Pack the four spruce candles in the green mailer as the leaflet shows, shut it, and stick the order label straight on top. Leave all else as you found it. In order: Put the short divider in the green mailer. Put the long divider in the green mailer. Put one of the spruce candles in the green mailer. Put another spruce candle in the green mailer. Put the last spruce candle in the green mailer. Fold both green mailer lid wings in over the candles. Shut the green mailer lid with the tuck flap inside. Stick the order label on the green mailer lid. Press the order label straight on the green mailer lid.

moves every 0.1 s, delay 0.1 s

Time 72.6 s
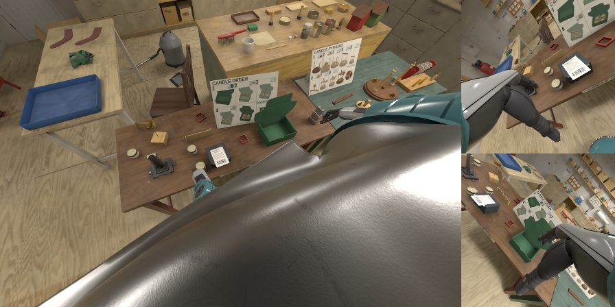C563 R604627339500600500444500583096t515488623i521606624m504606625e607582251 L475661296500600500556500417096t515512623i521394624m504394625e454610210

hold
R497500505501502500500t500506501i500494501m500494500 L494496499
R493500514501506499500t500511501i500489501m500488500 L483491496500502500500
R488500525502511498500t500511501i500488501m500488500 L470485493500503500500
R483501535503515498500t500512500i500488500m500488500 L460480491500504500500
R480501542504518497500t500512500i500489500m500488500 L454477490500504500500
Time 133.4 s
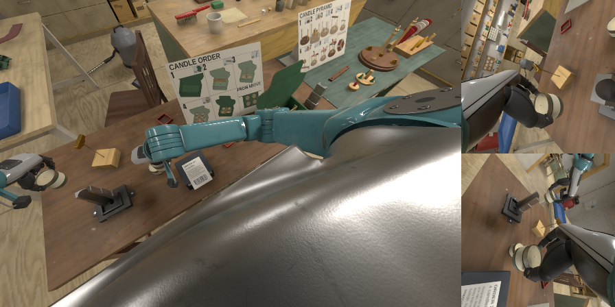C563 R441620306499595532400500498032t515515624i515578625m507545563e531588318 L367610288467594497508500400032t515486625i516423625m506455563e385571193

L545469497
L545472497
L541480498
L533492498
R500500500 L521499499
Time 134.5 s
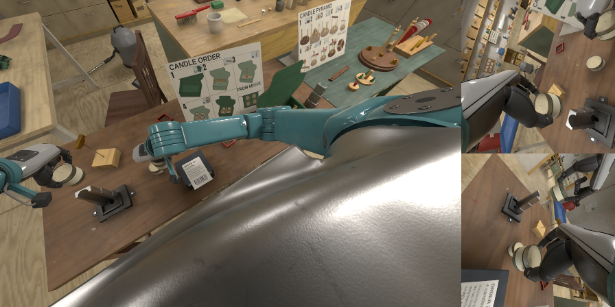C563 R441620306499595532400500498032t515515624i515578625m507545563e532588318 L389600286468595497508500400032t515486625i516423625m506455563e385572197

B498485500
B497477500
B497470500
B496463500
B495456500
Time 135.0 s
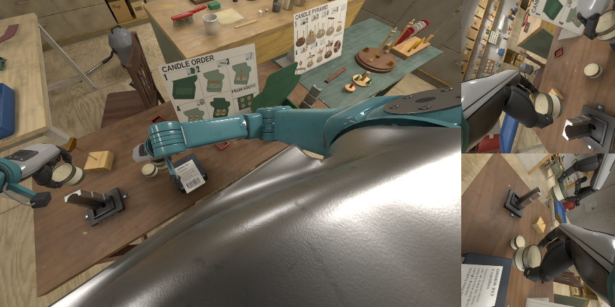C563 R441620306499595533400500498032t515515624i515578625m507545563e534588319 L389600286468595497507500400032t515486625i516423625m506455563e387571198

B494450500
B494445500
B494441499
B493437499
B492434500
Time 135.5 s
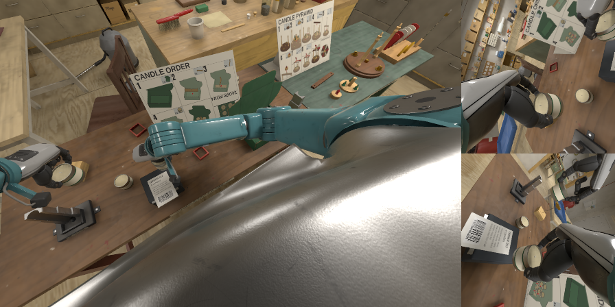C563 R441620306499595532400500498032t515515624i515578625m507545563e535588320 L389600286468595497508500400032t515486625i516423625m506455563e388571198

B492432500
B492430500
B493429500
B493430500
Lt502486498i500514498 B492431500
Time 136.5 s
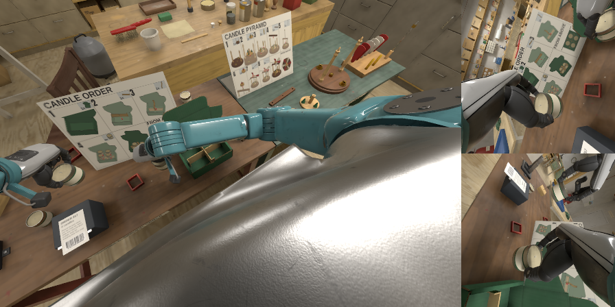C563 R441620306499595532400500498032t515515624i515578625m507545563e534588319 L389600286467595497508499400032t517486625i514423625m506455563e387571198

B495455500
Lt499487498 B496461500
B497468500
B497476500
B498483500
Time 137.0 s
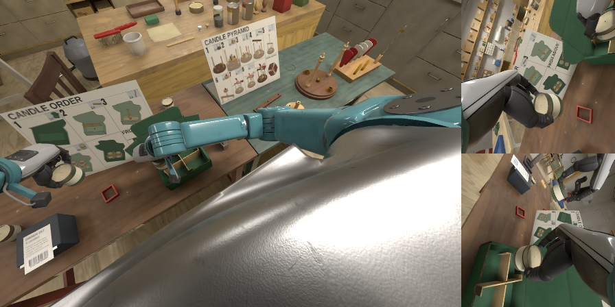C563 R441620306499595532400500498032t515515624i515578625m507545563e532588318 L389600286467594497508499400032t516487624i514424625m506455563e385571197

B499491500
hold
hold
hold
hold
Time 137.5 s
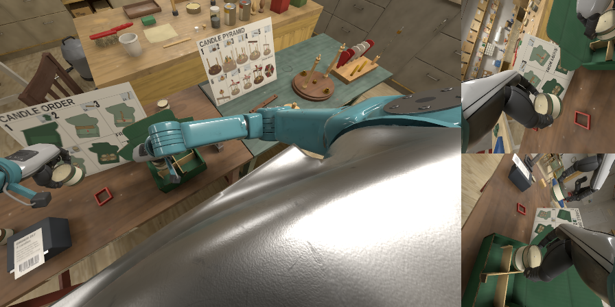C563 R441620306499595532400500498032t515515624i515578625m507545563e532588318 L389600286468595497508500400032t516487624i514424625m506455563e385571197

hold
hold
hold
R494505506
R489511513
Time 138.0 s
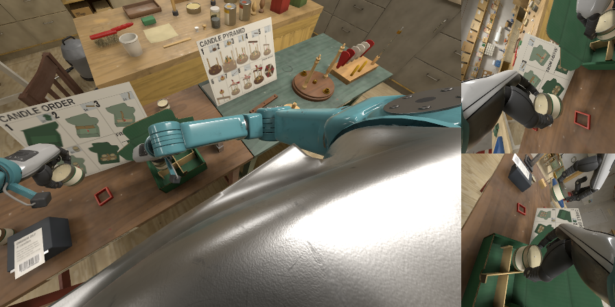C563 R441620306499595532400500498032t515515624i515578625m507545563e531588318 L389600286468595497508500400032t516487624i514424625m506455563e385572197

R483517519 Lt499486498i503514497
R480519522
R482517520
R487512515
R494506508
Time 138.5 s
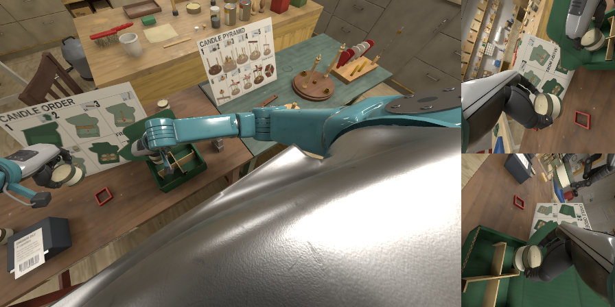C563 R432629316500595532400500498032t515515624i515578625m507545563e527587317 L389600286467595497508500400032t514487624i516424625m506455563e385571197

R498502502
hold
hold
R500509501501499500500
R500519502
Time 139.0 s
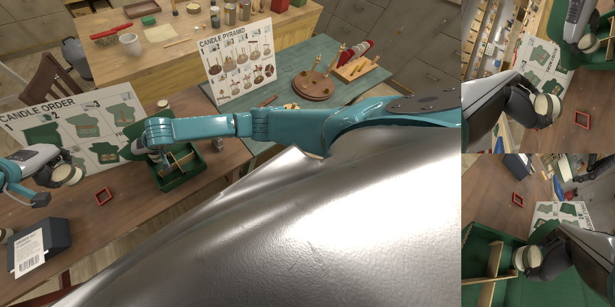C563 R431630317499595533400500498032t515515624i515578625m507545563e527588317 L389600286468595497508500400032t514487624i516424625m506455563e385571197

R500525502 Lt502486498i500513498
R500526501
R500526500
R500524500
R501520500
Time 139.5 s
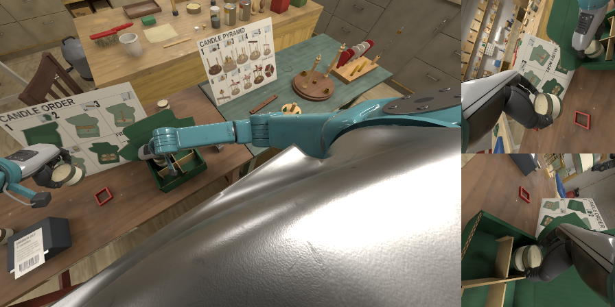C563 R431643318499594533400500497032t515515624i515578625m507545563e527591313 L389600286468595497508500400032t515487624i515424625m506455563e385571197

R501514500
R500511500
R500510500
R500506499
R500502500
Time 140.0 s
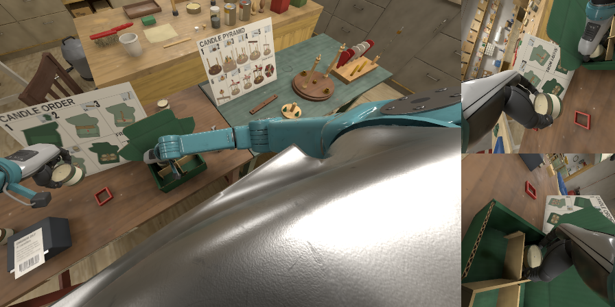C563 R431651318499594533400500497032t515515624i515578625m507545563e527593311 L389600286468595497508500400032t515487624i515424625m506455563e385571197

R500500500
hold
Rt501510499i501490499
R500500500t500504500i500497500
Rt500499500i500501500
Rt500499500i500501500
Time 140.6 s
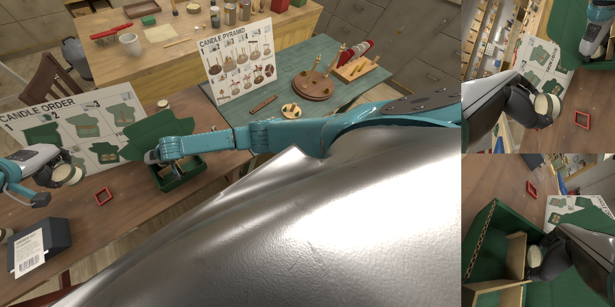C563 R431651318499594533400500497033t515514624i515579625m507545563e527593311 L389600286468595497508500400032t515487624i515424625m506455563e385571197

Rt500498500i500502500
Ri500501500
hold
hold
R500488500m500499503 L511502495500502500500
R501476500m500499506e501492510 L524504492500504500500
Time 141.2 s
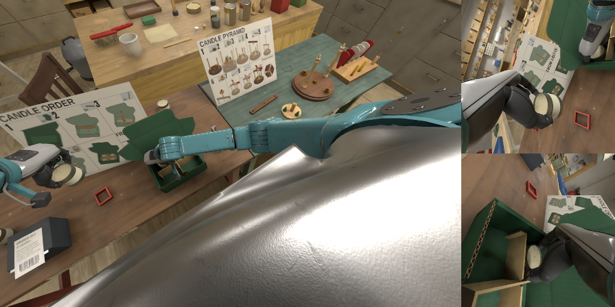C563 R431649318499594533400500497036t515512624i515581625m507545563e527592311 L390600286467595498506500400032t515487624i515424625m506455563e385572196

R504467499e504491513 L537507493500506500500
R510465498m499500506e508493513 L546510498500507500500
R523465498m499500506e520495515 L551512505500508500500
R537467499e531495517 L551512512500508500500
R546470501m500500503 L550513518500508500500
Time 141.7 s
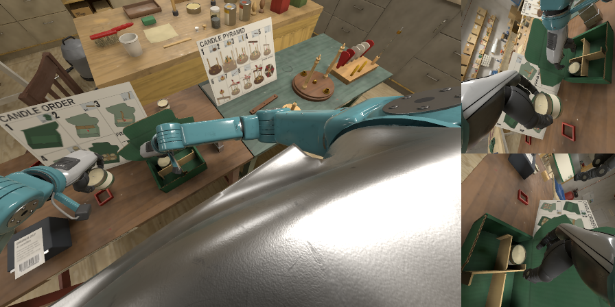C563 R443629317498594534400499497035t515512624i515581625m506544573e536589319 L416606287467594502492500400032t515487624i515424625m506455563e390580203

R549473503 L548514523500508500500
R550475506m500500501 L544515527500508500500
R551476509 L542516530500509499500
R551477511 L539517533500509499500
R551479512 L536519536500508500500
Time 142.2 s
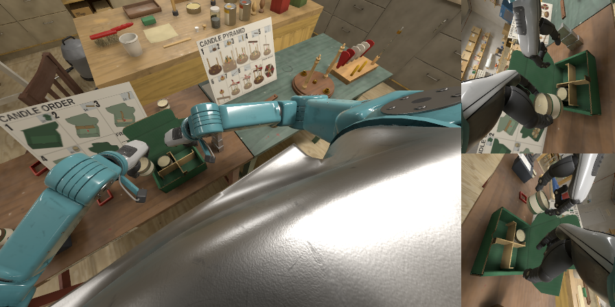C563 R466617320498594534400499497035t515512624i515581625m506544574e560583326 L437614301468595506479499402032t515487624i515424625m506455563e403589221

R550479515 L531521539501508500500
R549479518 L526522541501508500500
R547479521 L518523542501508500500
R545479525 L511523541501508499500
R540480530 L504520534501507499500
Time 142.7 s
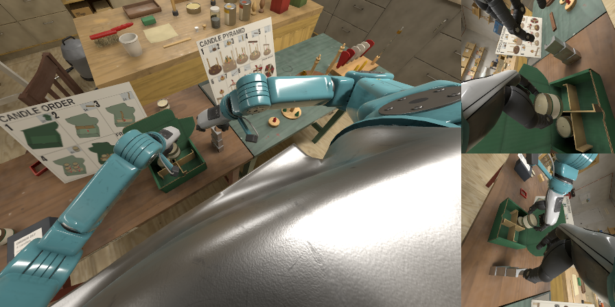C563 R492606330499594533400500497035t515512624i515581625m506544574e588565327 L449626323469594511465499406032t515487624i515424625m506455563e414591236

R533481534 L499515524
R520485532 L498508512501502500500
R508490526
R502496515 L499500500
R500499506
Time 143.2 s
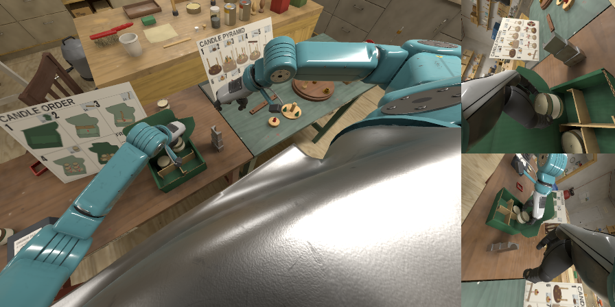C563 R501600344499594533400500497035t515512624i515581625m506544574e598552325 L449630329470594513461500408032t515487624i515424625m506455563e417590239

hold
hold
L499510500
L499520500
L500526500
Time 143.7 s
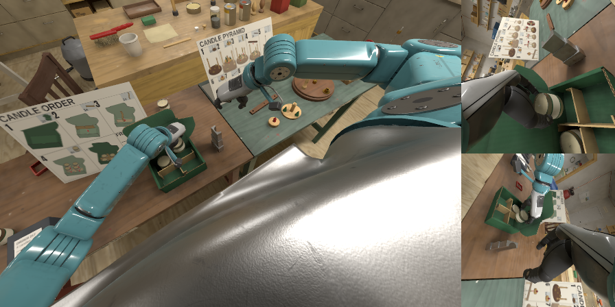C563 R501600344499594533400500497035t515512624i515581625m506544574e597552325 L449635329470594513461500408032t515487624i515424625m506455563e417591239

L500526500e504503498
L500526500e504503499
L500524500500500500500
L501520500
L500514500
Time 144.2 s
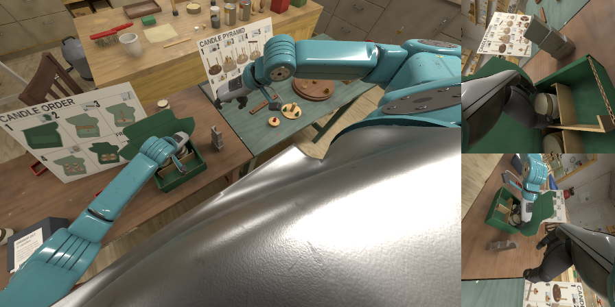C563 R501600344499594533400500497035t515512624i515581625m506544574e597552325 L449647329470594513461500408032t515487624i515424625m506455563e420593238

L500512500
L500510500
L500506500
hold
hold
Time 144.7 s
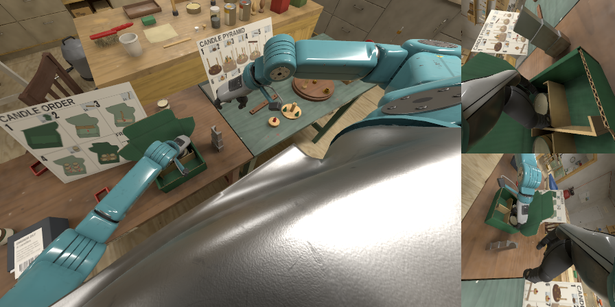C563 R501600344499594533400500497035t515512624i515581625m506544574e597552325 L449651329470594513461500408032t515487624i515424625m506455563e421594237

hold
Lt500493499i501507499
Lt499500500i500501500
Lt500501500i500499500
Lt500501500i500498500
Lt500501500i500498500
Lt500501500
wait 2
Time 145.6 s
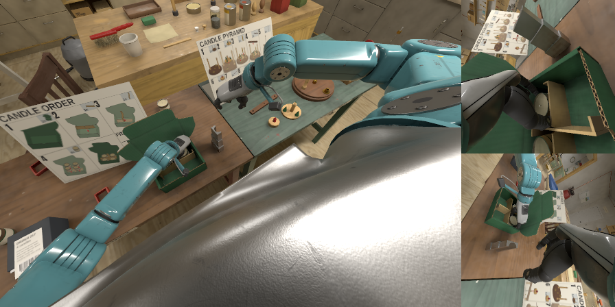C563 R501600344499594533400500497035t515512624i515581625m506544574e597552325 L449651329470594513461500408036t515489624i515421625m506455563e421594237

R496506510499504500500t500498500i500503500 L500489500
R492512522497508500500t500492500i500509500 L500477499t500499500i500498500m500501505
R488519534496511500500t500491500i500509500 L499469498t500498500m500502507
R485523541495513500500e475518511 L499466494m500501508
R484525545495515500500 L495464482m500500506
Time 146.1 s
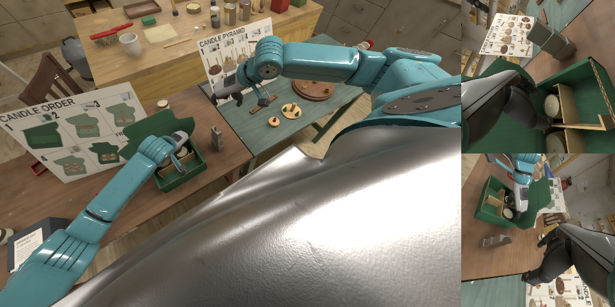C563 R497607357504596527401500512048t515504624i515589625m506544574e590559328 L449639328470594513461500408035t515488624i515419625m506457569e417592237

R484525547495516501500 L489465471m500500505
R484526547495516501500 L480470464m500500503
R483526547496515502500 L473476461
R484526546496515502500 L467482461
R485524544497514502500 L463487462e468485461
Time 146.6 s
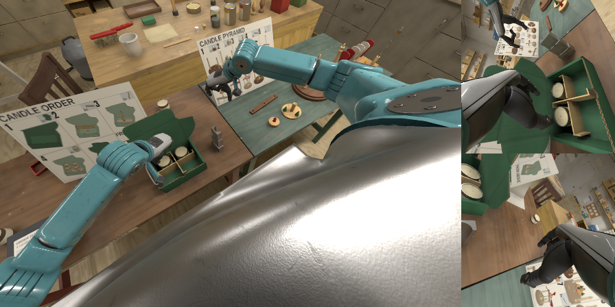C563 R488620381508598516408501539049t515503624i515590625m506544574e571568332 L438624310470594513461501408035t515488624i515419625m506457574e403589222

R488519535498512502500 L461490464499498499500e470482459
R491513525499509502500 L459491465499496499500
R496508513 L458493466498494498500
R499503504500501500500 L457495468498492497500
L455497470499491497500
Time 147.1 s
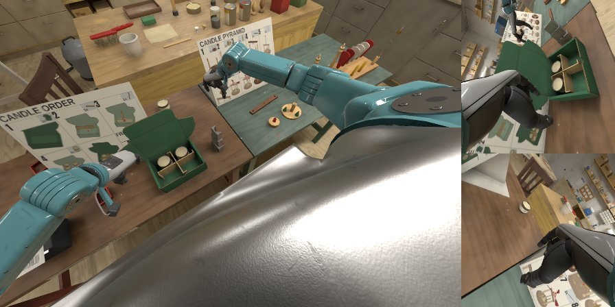C563 R485627392507599512414501550049t515503624i515590625m506544574e560571334 L416620292472595509469500405035t515488624i515419625m506457574e390579200

L454498471499491497500
L453499472499491497500
L452500474499491498500
L451501477499491498500
L450502479499491497500
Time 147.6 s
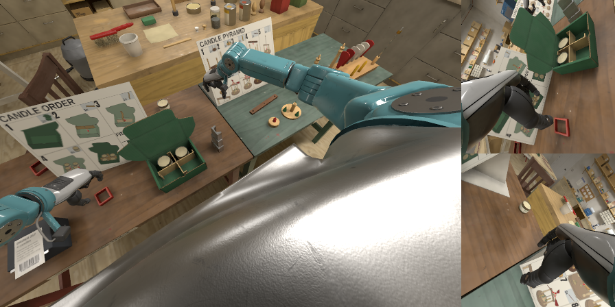C563 R485627392508599512414501550049t515503624i515590625m506544574e560571334 L391620277475597504484500401035t515488624i515419625m506457574e384565182

L449503481499491497500
L448504484500491497500
L447504488500492497500
L446505491500492497500
R500500501 L446507496500491498500
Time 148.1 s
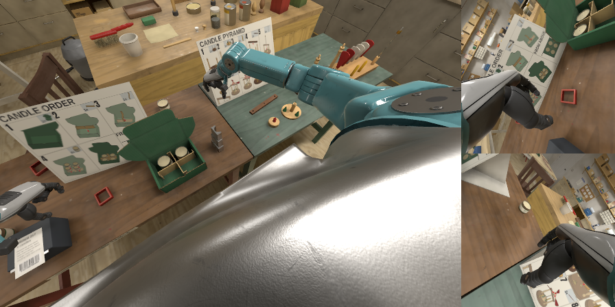C563 R485627392508599512414501550049t515503624i515590625m506544574e560571334 L364622269481598500500500400035t515488624i515419625m506457574e383558177

L447509500500491498500
L448509505500491498500
L452508508500492498500
L462507510500493498500
L473505509500495499500
